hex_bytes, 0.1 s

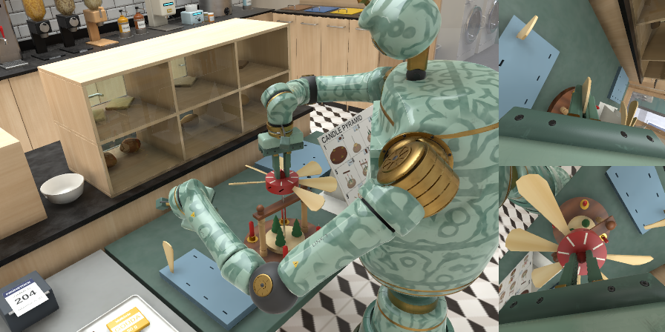R 47 586 1024, 0 100 0, -96 0 -30, 17. L -167 660 950, 2 71 70, 35 -66 66, 2. Base. Camera 853, -3 48 88, 100 7 0

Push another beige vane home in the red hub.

800800800800800800FFF79B8317B876C7AC773FFF800800800
